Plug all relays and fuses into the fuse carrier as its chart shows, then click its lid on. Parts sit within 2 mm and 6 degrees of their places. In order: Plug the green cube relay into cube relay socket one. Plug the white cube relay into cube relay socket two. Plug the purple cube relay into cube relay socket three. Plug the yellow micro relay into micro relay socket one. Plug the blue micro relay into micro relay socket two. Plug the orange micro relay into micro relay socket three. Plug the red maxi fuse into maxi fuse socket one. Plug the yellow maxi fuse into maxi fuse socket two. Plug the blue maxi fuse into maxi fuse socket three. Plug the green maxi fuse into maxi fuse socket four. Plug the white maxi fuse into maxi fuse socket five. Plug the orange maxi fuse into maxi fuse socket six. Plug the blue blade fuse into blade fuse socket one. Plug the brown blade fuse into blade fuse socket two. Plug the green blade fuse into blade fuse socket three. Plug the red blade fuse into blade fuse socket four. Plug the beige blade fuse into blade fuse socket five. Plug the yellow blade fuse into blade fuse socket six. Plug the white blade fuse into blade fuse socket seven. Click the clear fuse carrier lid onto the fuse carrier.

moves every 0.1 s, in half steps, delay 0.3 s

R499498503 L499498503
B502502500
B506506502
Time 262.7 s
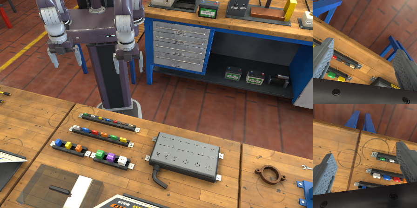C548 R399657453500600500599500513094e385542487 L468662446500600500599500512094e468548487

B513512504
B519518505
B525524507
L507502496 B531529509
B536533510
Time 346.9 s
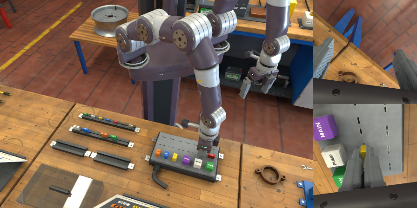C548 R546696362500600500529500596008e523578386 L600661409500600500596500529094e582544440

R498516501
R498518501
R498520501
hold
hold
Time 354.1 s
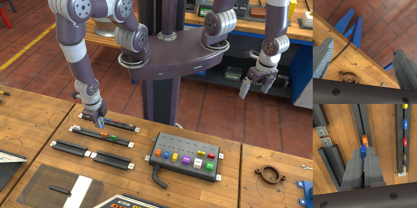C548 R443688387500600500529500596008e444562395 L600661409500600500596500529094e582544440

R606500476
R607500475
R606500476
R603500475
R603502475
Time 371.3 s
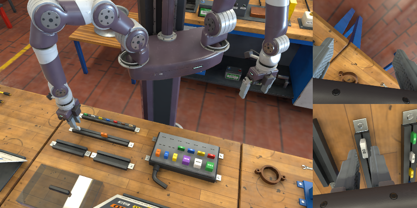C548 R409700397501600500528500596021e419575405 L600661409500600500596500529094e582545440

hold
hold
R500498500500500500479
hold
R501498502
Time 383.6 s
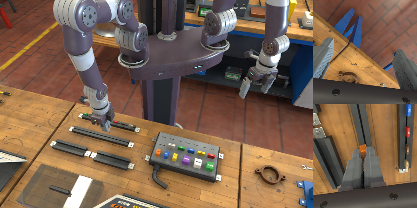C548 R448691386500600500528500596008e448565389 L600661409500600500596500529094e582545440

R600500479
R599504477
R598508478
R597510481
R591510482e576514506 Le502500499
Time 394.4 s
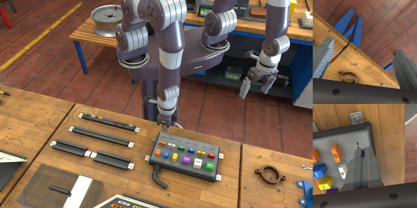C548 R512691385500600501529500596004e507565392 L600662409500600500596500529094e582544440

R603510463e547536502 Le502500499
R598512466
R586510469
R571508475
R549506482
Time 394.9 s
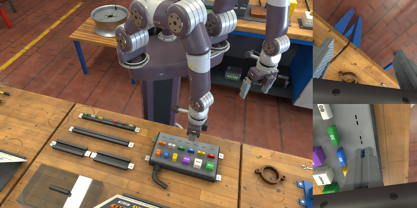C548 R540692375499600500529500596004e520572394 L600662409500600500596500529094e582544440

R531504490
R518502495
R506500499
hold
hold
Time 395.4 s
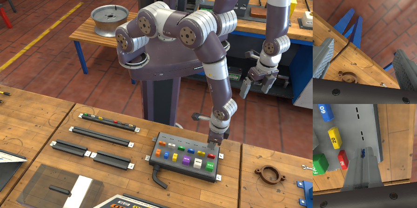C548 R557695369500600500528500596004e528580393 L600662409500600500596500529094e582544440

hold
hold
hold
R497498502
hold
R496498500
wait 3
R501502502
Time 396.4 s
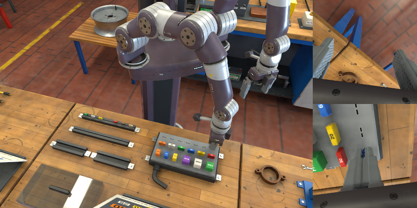C548 R558695368500600500528500596004e528580393 L600662409500600500596500529094e582544440

R501506502
R503510501
R503510501
R503508501
R503508501
R500508500
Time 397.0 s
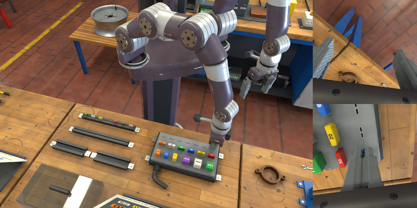C548 R558696368500600500528500596004e529582393 L600662409500600500596500529094e582544440

R498510501
R497512502
R497514502
R497516502
R497518502
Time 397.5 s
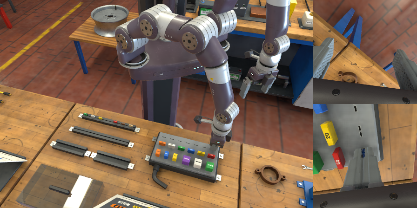C548 R559698368500600500528500596004e529584392 L600661409500600500596500529094e582544440

R497514502
R497512502
hold
hold
R497504502
R498500501500500500514
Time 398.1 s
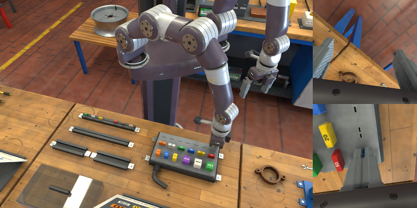C548 R559699368500600500528500596004e530585392 L600661409500600500596500529094e582544440

R498498501
hold
hold
R497496502
R495488503
R490478503
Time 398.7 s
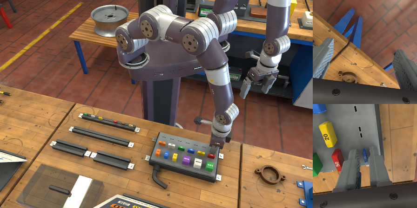C548 R559699368500600500528500596018e530585392 L600662409500600500596500529094e582544440

R472474511500500500503
R447476520500500500507
R425484530
R408494537
R400500539
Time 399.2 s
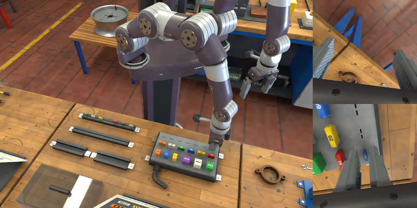C548 R557696369500600500528500596021e528580393 L600662409500600500596500529094e582544440

R398502538
R397504541
R399504540
R400502539
R399502540
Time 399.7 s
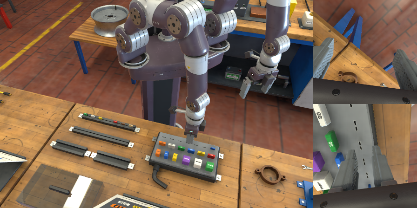C548 R533694378501600500528500596025e517571393 L600662409500600500596500529094e582544440

R400504539
R400504539
R399504540
R400504539
R400504539
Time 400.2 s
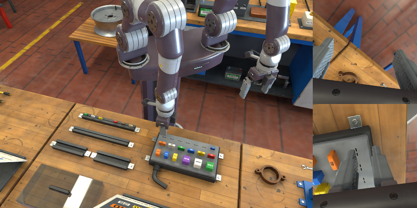C548 R506696388501600500528500596025e504569389 L600662409500600500596500529094e582544440

R401504541
R407502538
R414502534
R427504529
R444502522
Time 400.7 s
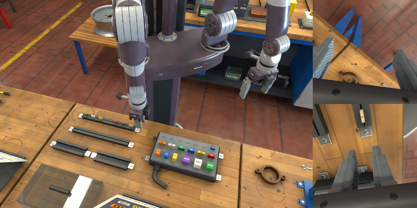C548 R479697397501600500528500596025e479572384 L600662409500600500596500529094e582544440

R463502516
R478500510
R489500504
hold
hold
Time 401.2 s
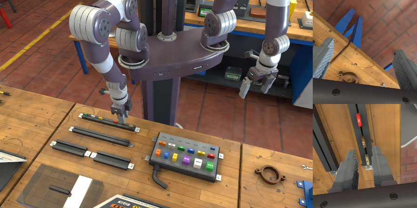C548 R462697404501600500528500596025e454573388 L600661409500600500596500529094e582544440

hold
hold
hold
R501500502
hold
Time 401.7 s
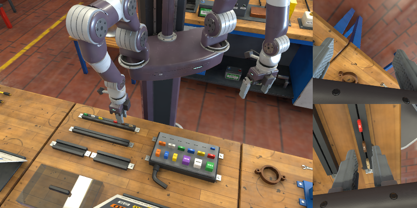C548 R461698404500600500528500596025e453574389 L600661409500600500596500529094e582544440

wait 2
R500508500500500500497
R500520500
R500532500500500500494
R501536502500500500495
R501528502
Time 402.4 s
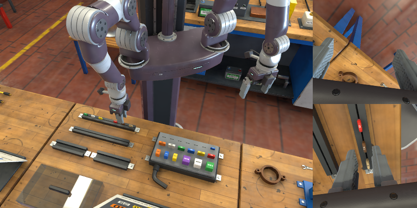C548 R461699404500600500528500596024e453575388 L600661409500600500596500529094e582544440

R501516502
hold
hold
R501498502500500500483
hold
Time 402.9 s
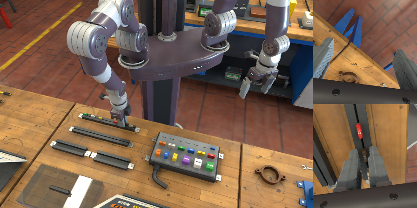C548 R461707404500600500528500596017e452584385 L600661409500600500596500529094e582544440

hold
hold
hold
R498488501
R500474500
R504458500
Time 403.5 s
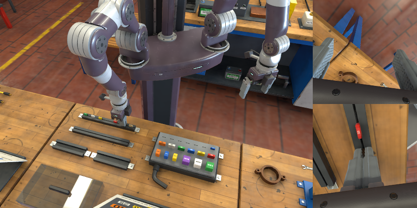C548 R461706404500600500528500596004e452584385 L600661409500600500596500529094e582544440

R514446497
R531448490
R549456482
R571470472
R588482465499500498500
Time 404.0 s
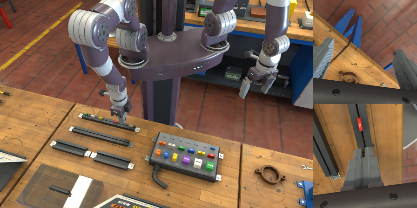C548 R462698404500600500528500596004e455574388 L600661409500600500596500529094e582544440

R596492463
R599496464
R599498464
R600500461
R600500461
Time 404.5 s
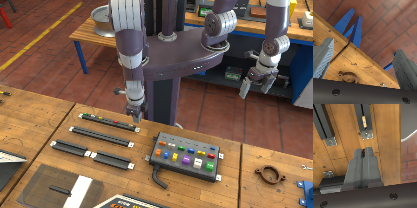C548 R482691396499600500529500596004e483565388 L600662409500600500596500529094e582544440

R600500461e567504506
R598500462 Le503500501
R599504459
R600506461
R600506463
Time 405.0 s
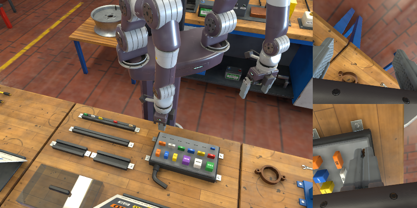C548 R509691386500600500529500596004e505565392 L600661409500600500596500529094e582544439

R595510466
R587512468
R574510473
R556508478
R538506486
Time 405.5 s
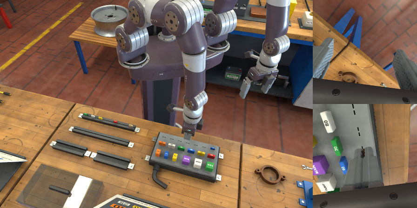C548 R535693376499600500529500596004e518571394 L600662409500600500596500529094e582544440

R523502492
hold
hold
hold
hold
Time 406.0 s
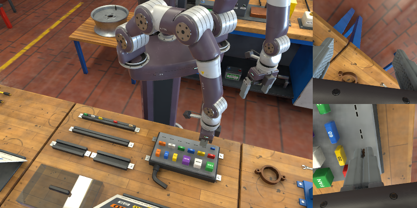C548 R549695371500600500529500596004e525577393 L600662409500600500596500529094e582544440

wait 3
R498500501
R500504500
R502508499
R502510499
R502508499
R503508501
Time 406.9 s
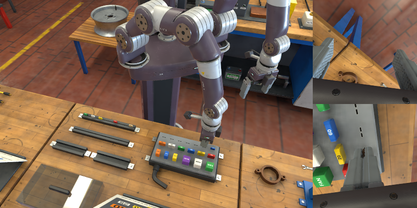C548 R550695371500600500529500596004e525577393 L600662409500600500596500529094e582544440

R503508501
R500510500
R498510501
R497512502
R497514502
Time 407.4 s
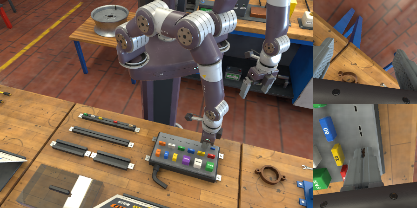C548 R551698370500600500529500596004e526580392 L600662409500600500596500529094e582544440

R497518502
R498518501
hold
hold
R498504501
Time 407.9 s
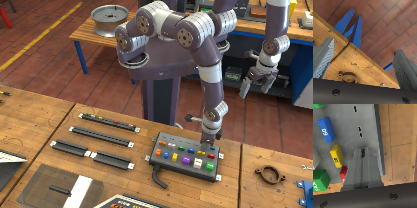C548 R551699370500600500529500596004e526581392 L600662409500600500596500529094e582544440

R498500501500500500514
R498498501
hold
R497498502
R497496502
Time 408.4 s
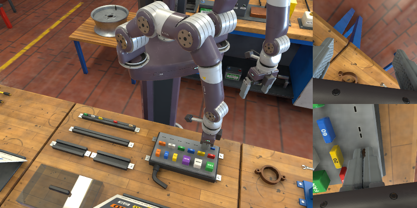C548 R551699370500600500528500596018e526581392 L600662409500600500596500529094e582544440

R495488503
R489478504
R469474510500500500503
R445476521500500500508
R419484531
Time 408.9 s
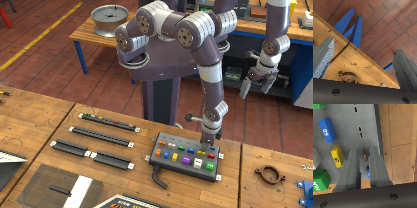C548 R550698371500600500528500596018e526580392 L600662409500600500596500529094e582544440

R401492536
R395498538
R396502539
R398502538
R396502539e451492474 Le498500501
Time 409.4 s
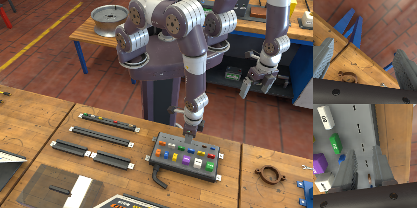C548 R531694377501600500528500596026e518571393 L600662409500600500596500529094e582544440

R396502539e445496471
R396502539e433502473
R396502539e425506475
R394502540e415508474
R394502540
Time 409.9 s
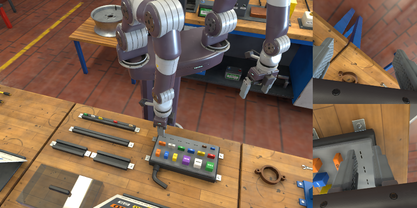C548 R504695387501600500528500596026e504568388 L600662409500600500596500529094e582544440

R396502539
R396504539
R396504539
R394502540
R396502539
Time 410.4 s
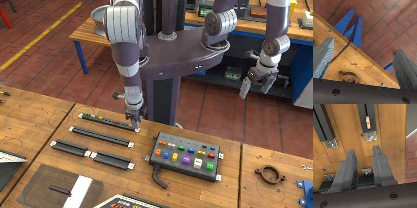C548 R476696396501600500528500596026e477570382 L600662409500600500596500529094e582544440

R396504539
R396504539
R398502538
R397502537
R399502536
